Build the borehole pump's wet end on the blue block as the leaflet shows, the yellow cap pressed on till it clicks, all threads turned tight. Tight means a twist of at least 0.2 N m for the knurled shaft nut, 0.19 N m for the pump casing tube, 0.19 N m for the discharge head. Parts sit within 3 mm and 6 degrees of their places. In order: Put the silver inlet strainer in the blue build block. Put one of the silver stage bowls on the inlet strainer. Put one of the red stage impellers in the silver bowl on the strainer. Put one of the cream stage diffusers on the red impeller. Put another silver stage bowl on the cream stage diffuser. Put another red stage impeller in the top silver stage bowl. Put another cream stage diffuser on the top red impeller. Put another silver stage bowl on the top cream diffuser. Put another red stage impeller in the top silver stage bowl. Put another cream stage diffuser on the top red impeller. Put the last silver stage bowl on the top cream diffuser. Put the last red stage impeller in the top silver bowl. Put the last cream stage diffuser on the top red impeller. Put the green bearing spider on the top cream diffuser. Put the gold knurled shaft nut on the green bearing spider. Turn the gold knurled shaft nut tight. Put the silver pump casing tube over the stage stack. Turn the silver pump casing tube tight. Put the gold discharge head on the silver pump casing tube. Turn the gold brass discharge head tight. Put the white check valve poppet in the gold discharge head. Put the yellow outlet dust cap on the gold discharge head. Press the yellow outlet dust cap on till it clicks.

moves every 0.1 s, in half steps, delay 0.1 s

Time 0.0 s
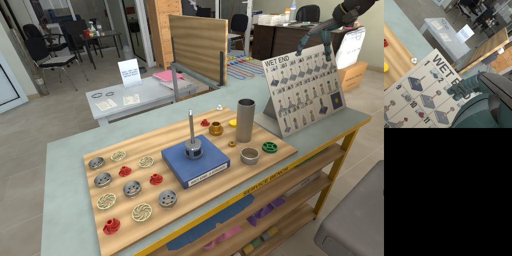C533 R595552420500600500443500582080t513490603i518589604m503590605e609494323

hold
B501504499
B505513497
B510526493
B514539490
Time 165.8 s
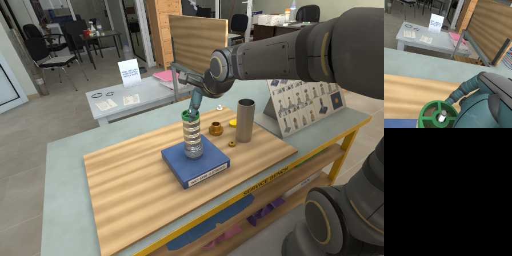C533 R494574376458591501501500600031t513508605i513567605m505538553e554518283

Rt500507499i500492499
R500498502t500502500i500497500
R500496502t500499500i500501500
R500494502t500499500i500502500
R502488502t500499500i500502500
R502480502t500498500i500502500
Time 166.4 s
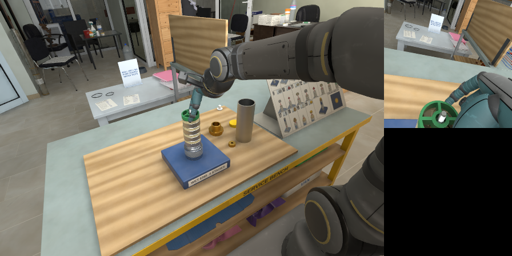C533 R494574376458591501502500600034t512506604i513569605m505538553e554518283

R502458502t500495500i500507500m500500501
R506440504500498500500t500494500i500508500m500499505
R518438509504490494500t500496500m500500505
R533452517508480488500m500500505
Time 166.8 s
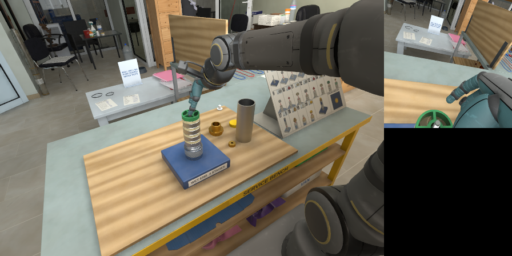C533 R495567377458591501501500600042t512502604i512576605m505537555e555519282

R541478522509470482500m500500505
R545500524513462479500
R543520524513458477500m500500503
R541532522515458475500m500500502
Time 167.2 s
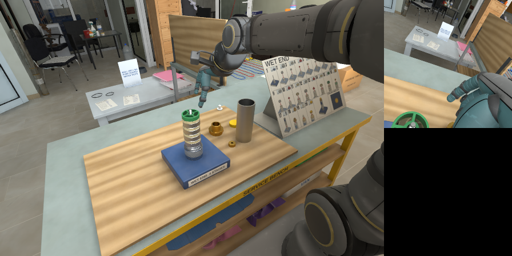C533 R502563380467594500484495599043t512501604i512577605m505537561e557518283

R539542522515458475500
R541552522515458475500
R543562522515458475500
R545570522515458475500
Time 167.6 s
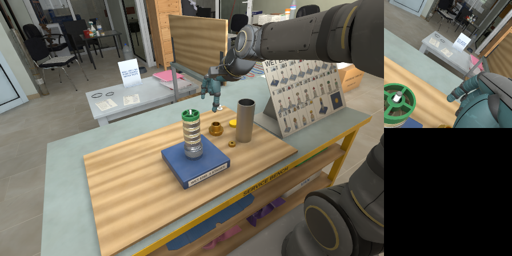C533 R508570383480598501461491591043t512501604i512577605m505537562e559518287

R547580524515458475500
R549588524515456475500
R547590524517456475500
R545588522517458473500
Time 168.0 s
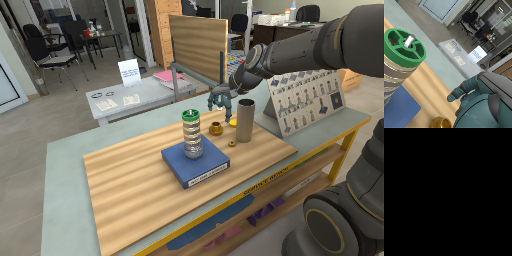C533 R516583387492600506439490579043t512501604i512577605m505537562e560517293

R541584518517458473500
R539578518515458473500
R537576517515458475500
R535572517515458477500
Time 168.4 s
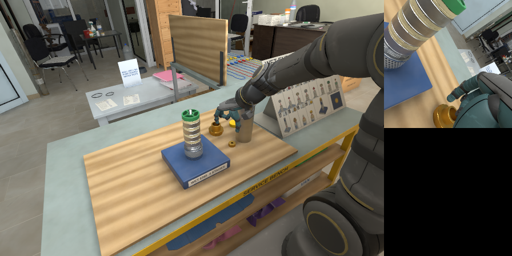C533 R523597390504599514421494562043t512501604i512577605m505537562e559517300

R529560513513466481500
R522544511509474486500
R512526506506484490500
R506512504
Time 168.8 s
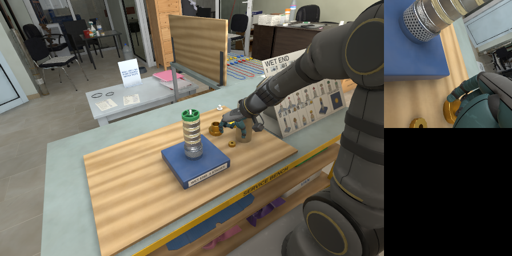C533 R528606392510597522411499546043t512501604i512577605m505537562e556517307

hold
hold
hold
R500514504t500503500i500498500
R500528508t500508500i500492500
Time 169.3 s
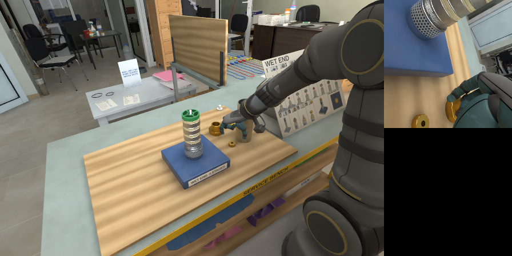C533 R528607392512597523410500544043t512501604i512577605m505537562e556518308

R500544512t500512500i500489500
R501552516t500504500i500497500
R501552516t500504500i500496500m500500499
R501546514t500499500m500499500
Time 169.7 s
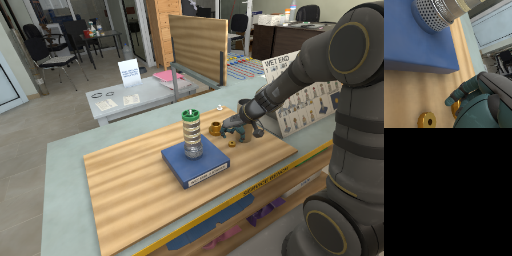C533 R528613394511597523410500544030t512510604i513569605m505537562e554519313

R500530510t500503500i500495500m500500501
Rt500504500m500500501
R500506502t500502500
Rt501506499i501493499m500500498
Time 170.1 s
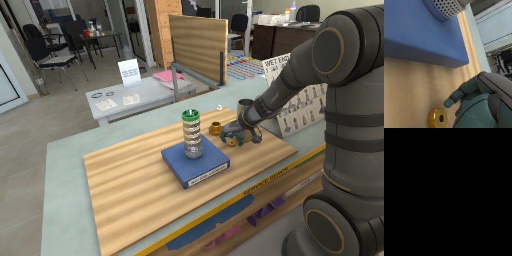C533 R528618396512597523410500544027t512511605i513566606m505536563e552520318

Rt501500500i500499500m500500499
Rt500501500
Rt500504500i500496500m500500501
Ri500495500
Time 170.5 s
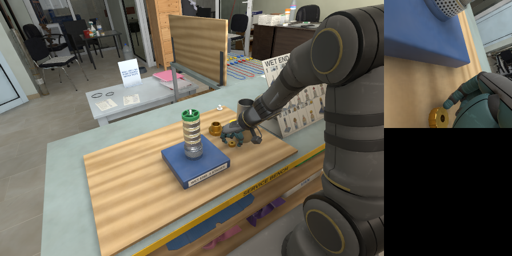C533 R528619396512597523410500544023t513514604i513563605m505536562e552520318

Ri500495500
Rt500504500i500495500
Ri500495500
Rt500503500i500495500
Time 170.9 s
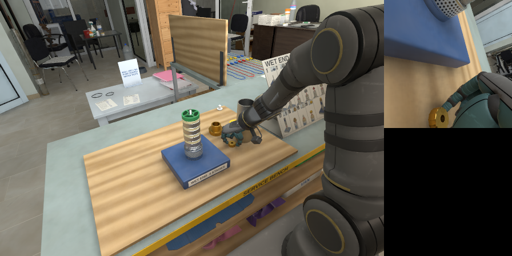C533 R528619396512597523410500544015t513519604i513557606m505536562e552520318

Rt500504500
Rt500501500
Rt500505499i501494498m500500499
Rt500509498i501490497m500500497
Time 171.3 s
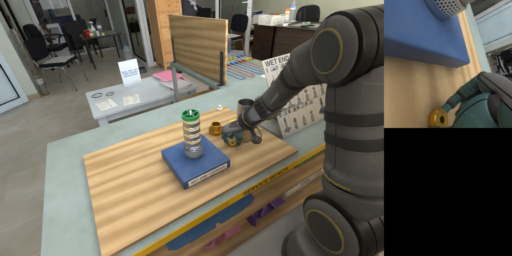C533 R528619396512597523410500544013t513520605i513555606m505536562e552520318

hold
Rt501510498i501491498m500500497
Rm500500497
hold
Rm500500497
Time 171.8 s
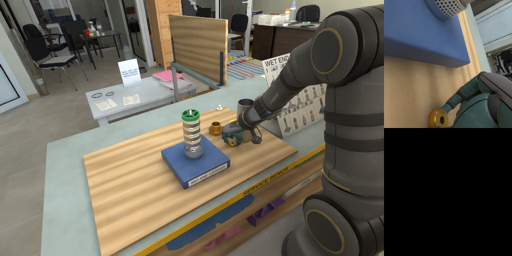C533 R528619396512597523410500544012t513520604i513554605m505537558e552520318

hold
R500496500
R500478500i501491497m500500498
R498456500
R492424496500494500500
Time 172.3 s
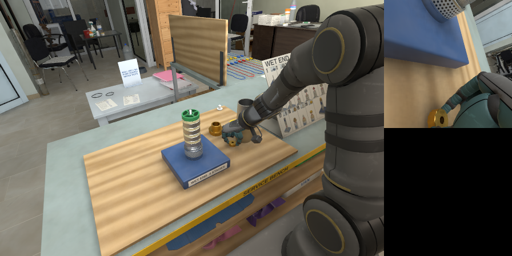C533 R528617396512597523410500544012t513520604i513554605m505537555e552520317

R484398491500486500500m500501498
R473380483500476500500
R465374477500468500500
R459374474500462500500
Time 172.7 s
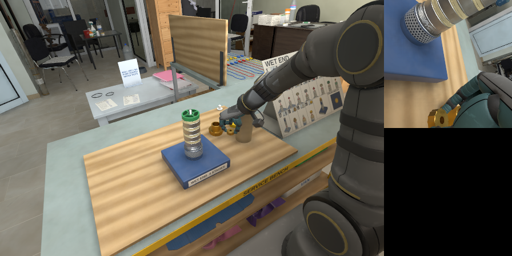C533 R525601394509597524407500536012t513520604i513554605m505538553e555518309

R455376472500460500500
R449380470500460500500
R443384466500460500500
R432396461498458500500
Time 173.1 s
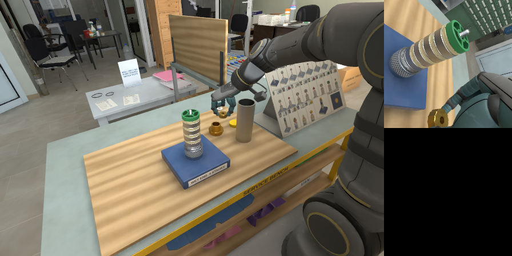C533 R517581389504596526401500515012t513520604i513554605m505538553e558517302

R422410455498456500500
R412432450498454500500
R408454446500454500500
R418474451500462500500
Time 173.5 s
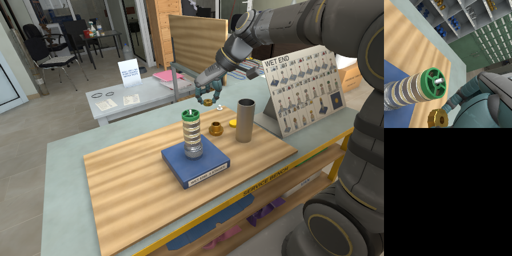C533 R505567382498597526400500490012t513520604i513554605m505538553e557517302

R434488461500472500500
R459498476500482500500
hold
R492500498500496502500
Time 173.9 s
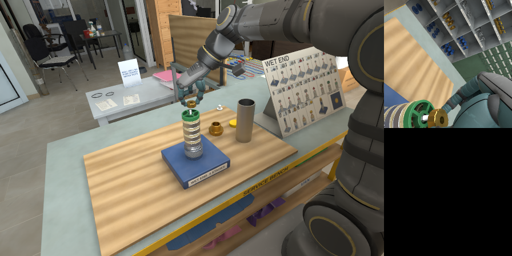C533 R494565376494597525403501475012t513520604i513554605m505538553e556517303

hold
hold
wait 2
R502502500
R502504500
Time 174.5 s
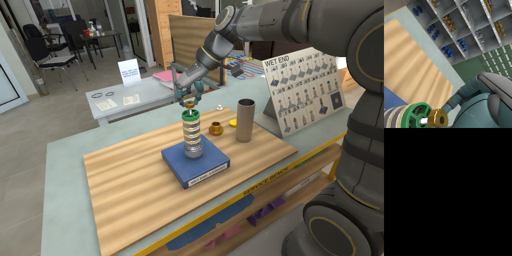C533 R494565376493597525403500474012t513520604i513554605m505538553e555517303

R502508500
R500510502
R500512502
R500512502
